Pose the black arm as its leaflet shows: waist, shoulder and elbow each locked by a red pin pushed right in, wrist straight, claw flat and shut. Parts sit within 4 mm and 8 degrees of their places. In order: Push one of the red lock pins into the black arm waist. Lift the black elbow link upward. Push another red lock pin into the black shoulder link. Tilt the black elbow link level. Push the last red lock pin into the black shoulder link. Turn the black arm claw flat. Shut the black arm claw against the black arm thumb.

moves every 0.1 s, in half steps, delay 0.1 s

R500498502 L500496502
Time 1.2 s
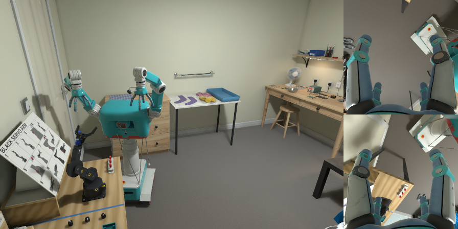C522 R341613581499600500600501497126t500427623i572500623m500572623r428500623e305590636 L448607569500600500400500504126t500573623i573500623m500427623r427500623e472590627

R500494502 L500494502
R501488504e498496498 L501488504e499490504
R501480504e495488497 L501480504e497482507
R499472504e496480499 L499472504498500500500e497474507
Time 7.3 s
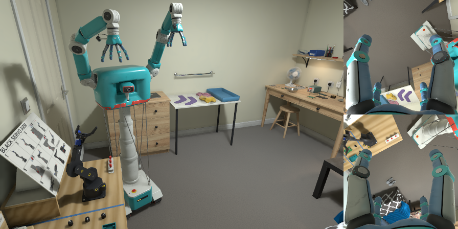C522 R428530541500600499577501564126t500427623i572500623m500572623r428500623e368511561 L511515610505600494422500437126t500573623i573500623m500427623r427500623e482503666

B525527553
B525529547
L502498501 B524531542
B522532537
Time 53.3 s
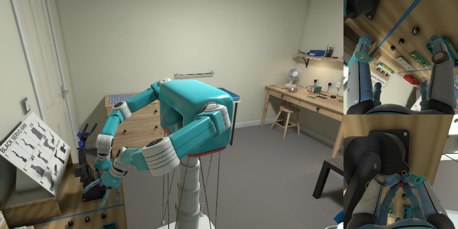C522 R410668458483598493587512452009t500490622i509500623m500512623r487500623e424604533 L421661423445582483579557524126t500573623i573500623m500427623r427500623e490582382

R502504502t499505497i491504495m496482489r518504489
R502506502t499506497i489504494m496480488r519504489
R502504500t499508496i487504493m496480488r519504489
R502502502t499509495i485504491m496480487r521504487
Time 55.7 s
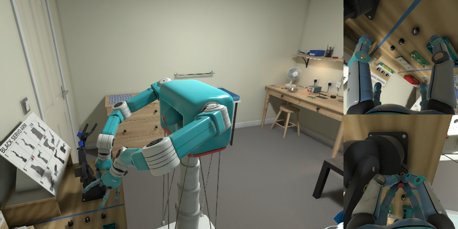C522 R410668459483598493587512452008t500490622i509500623m500512622r488500622e423605535 L421661423445582483579557524126t500573623i573500623m500427623r427500623e490582382

Rt499508496i485505492m495480488r520504488
Rt499508496i486505492m495480488r520504488
Rt499508496i486505492m495480488r520504488
Rt499508496i485505492m495480488r520504488
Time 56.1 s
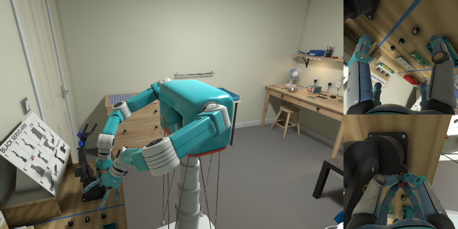C522 R411668459483598493587512452008t500491622i509500623m500512622r488500622e423605535 L421661423445582483579557524126t500573623i573500623m500427623r427500623e490582382

R502498500t499508496i485505492m495480488r520504488
R502494500t499508496i486505492m495480488r520505488
R502488498t499508495i486505491m495480487r520505488
R503480496t499506497i489505494m495482490r518505491
R503478496t499504498i491505495m496485492r515504492
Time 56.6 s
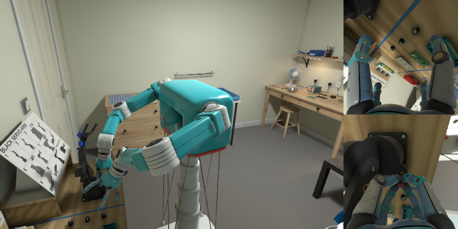C522 R411667459483598493587512452008t500491622i509500623m500512622r488500622e423604535 L421661423445582483579557524126t500573623i573500623m500427623r427500623e490582382

R502482498t499504498i491505495m496484491r515504492
Rt499505497i491504495m496482489r518504489
R502494500t499505497i491504495m496482489r519504488
Rt499505497i491504495m496482489r518504489
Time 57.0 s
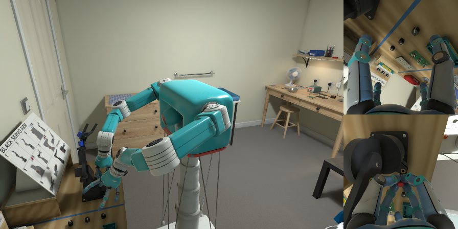C522 R411664459483598493587512452009t500490622i509500623m500512622r487500623e423603534 L421661423445582483579557524126t500573623i573500623m500427623r427500623e490582382

Rt499505497i491504495m496483490r516504491
Rt499505498i491504495m496483491r515504492
R502498500t499505497i491504495m496483490r516504491
R502502500502500498500t499505498i491504496m496482490r517504491
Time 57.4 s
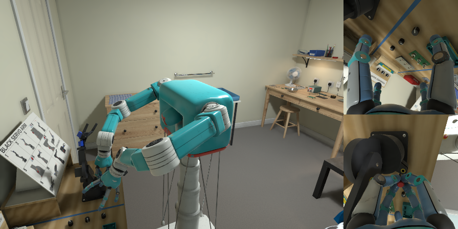C522 R411664459483598493587512452009t500490622i510500623m500512622r487500623e423603534 L421661423445582483579557524126t500573623i573500623m500427623r427500623e490582382

R502506502t499505497i491504495m496482489r517504490
R502506502503500496500t499505498i491504495m496483490r517504490
R500506502t499505497i491504495m496483490r517504490
R502508500t499505497i491504495m496483490r517504490
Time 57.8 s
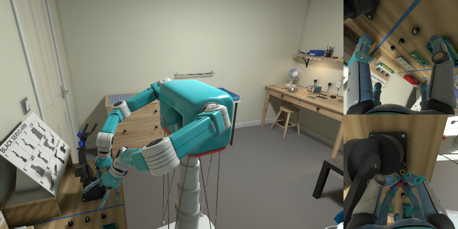C522 R411666459484599495587511452009t500490622i510500623m500512622r487500623e423603534 L421661423445582483579557524126t500573623i573500623m500427623r427500623e490582382

R502508502t499505497i491504495m496483490r517504490
R500508502t499505497i491504495m496483490r517504490
R500508500t499505497i491504495m496483490r517504490
R502508498t499505498i491504495m496483490r516504491
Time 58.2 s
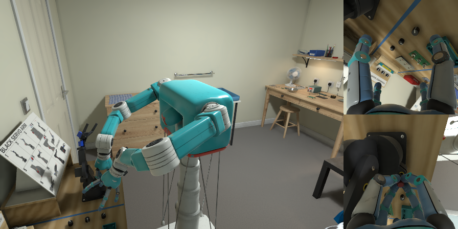C522 R411668459485599495587511452009t500490622i509500623m500512622r488500622e424604533 L421661423445582483579557524126t500573623i573500623m500427623r427500623e490582382

R500512500t499506497i489504494m496482489r517504490
R500516502t499507496i487504493m496481488r518504489
R502498502t499509495i485505492m496480488r520504488
Rt499508496i486505492m495480488r520504488
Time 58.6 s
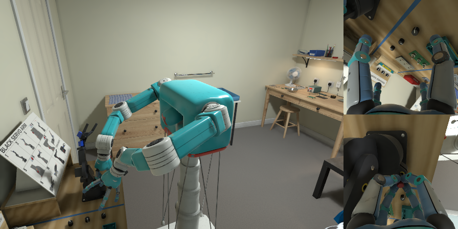C522 R411668458484599494587511452008t500491622i509500622m500512622r487500622e424605533 L421660423445582483579557524126t500573623i573500623m500427623r427500623e490582382

Rt499508496i485505492m495480488r520504488
R502498500t499508496i486505492m495480488r520504488
Rt499508496i486505492m495480488r520504488
Rt499508496i486505492m495480488r520504488
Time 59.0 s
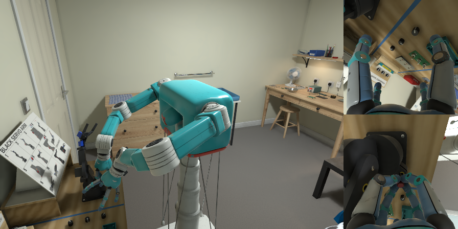C522 R411668459485599495587511452008t500490622i509500623m500512622r488500622e424604533 L421661423445582483579557524126t500573623i573500623m500427623r427500623e490582382

R502500500t499508496i487505493m495481489r519504489
R502502502t499508495i486505492m495480488r520505488
Rt499508495i486505492m495480488r520505488
R502504502t499508496i486505492m495480488r520505488
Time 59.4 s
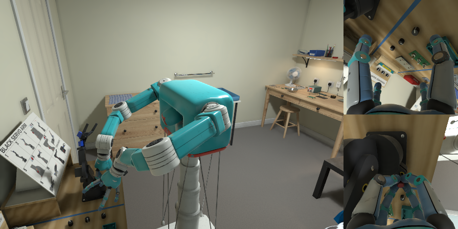C522 R411668459485599495587511452008t500491622i509500623m500512622r488500622e424605533 L421661423445582483579557524126t500573623i573500623m500427623r427500623e490582382

Rt499508496i486505492m495480488r520505488
R500502502t499508496i486505492m495480488r520505488
R502500502t499508496i486505492m495480488r520505488
R501500504t499508496i486505492m495480488r520505488
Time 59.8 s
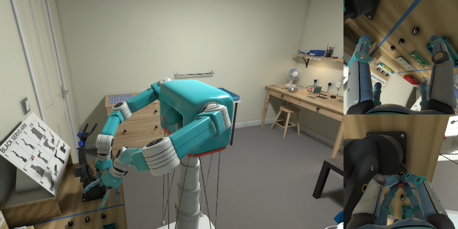C522 R411668459485599495587511452008t500491622i509500623m500512622r488500622e424605533 L421661423445582483579557524126t500573623i573500623m500427623r427500623e490582382

R502498502t499508496i486505493m495480488r520505489
R502498498t499508496i486505493m495480488r520505489
Rt499508495i486505492m495480487r520505488
R498496498t499508496i486505492m495480488r520505488
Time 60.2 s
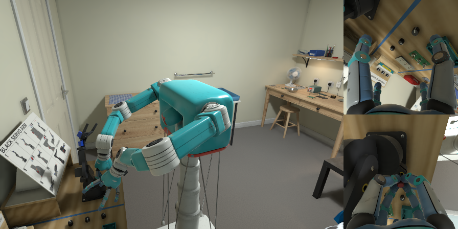C522 R411668459485599495587511452008t500491622i509500623m500512622r487500622e424604533 L421661423445582483579557524126t500573623i573500623m500427623r427500623e490582382

Rt499508496i486505492m495480488r520505488
R502500500t499506497i489505494m495483490r518505490
R504502501t499504498i492504496m496485492r515504492
R502504502t499505497i490504495m496484491r516504491
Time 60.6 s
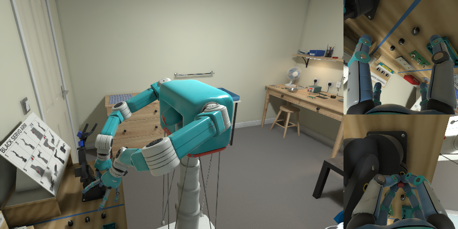C522 R411668458485599495587511452009t500490622i509500623m500512622r487500622e424604533 L421661423445582483579557524126t500573623i573500623m500427623r427500623e490582382

Rt499507496i488504493m496480488r519504489
R502504502t499508495i486505492m496478486r521504487
R500502502t499509495i485505491m496478486r521504487
R499500506t499508496i485505492m496480488r520505488
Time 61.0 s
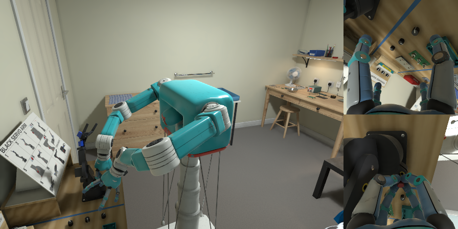C522 R411668458485599495587511452008t500491622i509500623m500512622r488500622e424605533 L421661423445582483579557524126t500573623i573500623m500427623r427500623e490582382

R498500508t499508496i485505492m495480488r520505488
Rt499508496i486505492m495480488r520505488
R503498505t499508495i485505491m495480488r520505488
Rt499508495i485505491m495480488r520505488
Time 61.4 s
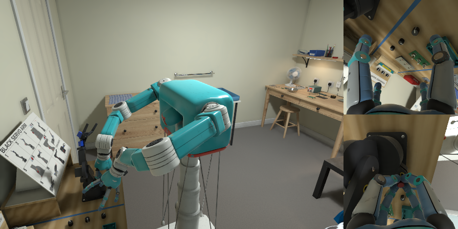C522 R411668459485599495587511452008t500490622i509500623m500512622r488500622e424605534 L421661423445582483579557524126t500573623i573500623m500427623r427500623e490582382

R502498502t499506497i489505494m495482490r517505491
R502496500t499505498i490504495m496485492r516504492
R504500499t499506496i488505493m496482489r517504490
R504502499t499505497i491504495m496482489r517504490
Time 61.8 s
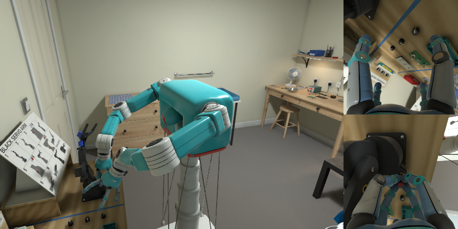C522 R411668459485599495587511452009t500490622i509500623m500512623r487500623e424605534 L421661423445582483579557524126t500573623i573500623m500427623r427500623e490582382

R502502500t499505497i490504494m496481488r518504490
R502504502t499507497i488505493m496480488r517504490
R502504500t499508496i486505492m496480488r519504489
Rt499509495i485505491m496480487r520504488
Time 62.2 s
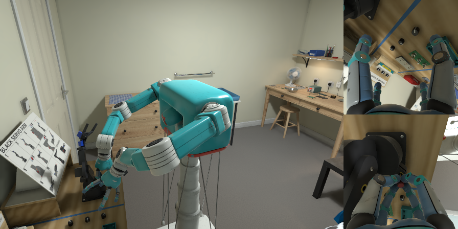C522 R411668459485599495587511452008t500490622i509500623m500512622r488500622e424605534 L421661423445582483579557524126t500573623i573500623m500427623r427500623e490582382

R502500498t499509495i485505491m496480488r520504488
R502500500t499508496i485505492m496480488r520505489
R502502502t499508496i485505492m496480488r520505489
Rt499508496i485505492m495480488r520505489
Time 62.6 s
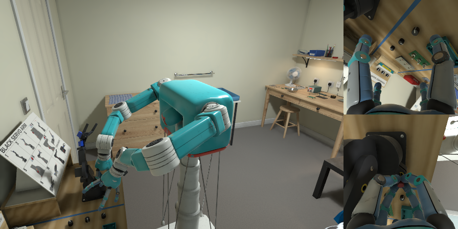C522 R411668459485599495587511452008t500490622i509500623m500512622r487500622e424605533 L421661423445582483579557524126t500573623i573500623m500427623r427500623e490582382

R502504502t499508496i485505492m495480488r520505489
R502506500t499508496i485505492m495480488r520505489
R502504500t499508496i485505492m495480488r520505489
R502502498t499508496i486505492m495480488r520505489
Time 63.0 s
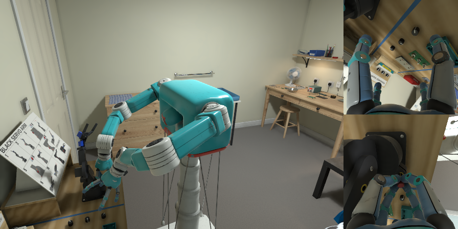C522 R411668459484599495587511452008t500491622i509500623m500512622r487500622e424605533 L421661423445582483579557524126t500573623i573500623m500427623r427500623e490582382

Rt499508495i486505491m495480487r520505488
Rt499508495i486505491m495480487r520505488
R502504500t499508496i486505492m495480488r520505488
Rt499508496i486505492m495480488r520505488
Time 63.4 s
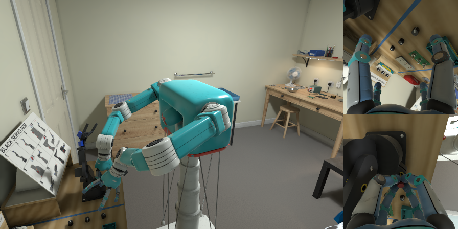C522 R411668459485599495587511452008t500491622i509500623m500512622r488500622e424605533 L421661423445582483579557524126t500573623i573500623m500427623r427500623e490582382

Rt499508496i486505492m495480488r520505488
R500504498t499508496i486505492m495480488r520505488
R500502498t499508496i486505492m495480488r520505488
R502502500t499508496i486505492m495480488r520505488
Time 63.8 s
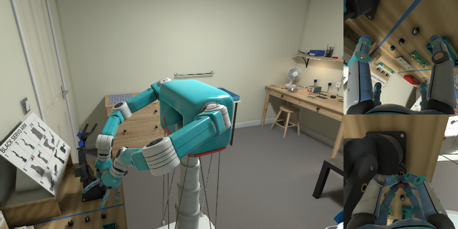C522 R411668458485599495587511452008t500491622i509500623m500512622r488500622e424605533 L421661423445582483579557524126t500573623i573500623m500427623r427500623e490582382

Rt499508496i486505492m495480488r520505488
Rt499508495i486505492m495480487r520505488
R502504500t499508496i486505492m495480487r520505488
Rt499508496i486505492m495480487r520505488
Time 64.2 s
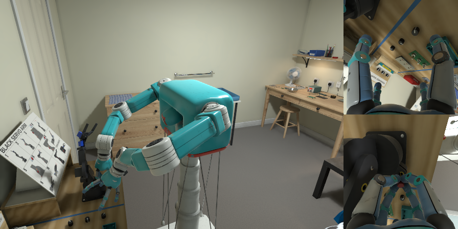C522 R411668459485599495587511452008t500491622i509500623m500512622r488500622e424605533 L421661423445582483579557524126t500573623i573500623m500427623r427500623e490582382

R500502498t499508496i486505492m495480487r520505488
R496502497t499508496i486505493m495480488r520505488
R498502500500500498500t499508496i486505493m495480488r520505488
R498500502t499508496i487505493m495480488r520505488
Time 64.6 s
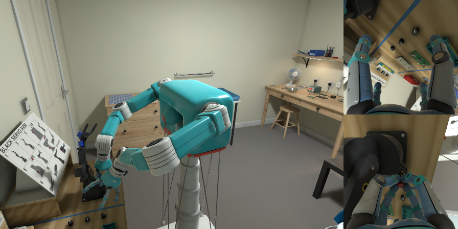C522 R411668458485599495587511452008t500491622i509500623m500512622r488500622e424605532 L421661423445582483579557524126t500573623i573500623m500427623r427500623e490582382

Rt499508496i486505492m495480487r520505488
R498498502t499508496i486505492m495480487r520505488
R497496504t499508496i487505493m495480488r520505488
R500498502t499508496i487505493m495480488r520505488
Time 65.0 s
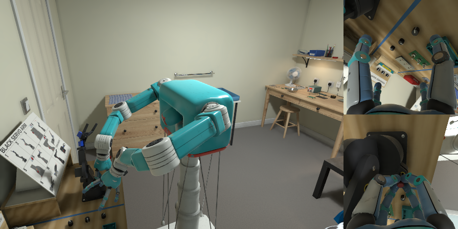C522 R410668459486599495587511452008t500490622i509500623m500512622r487500622e424604533 L421661423445582483579557524126t500573623i573500623m500427623r427500623e490582382

R502498502t499504497i491504495m496486492r515504492
R504496503t499504497i491504495m496486492r515504492
R504498503t499505498i491504496m496484491r515504492
R504502503t499505498i491504496m496482490r518504490
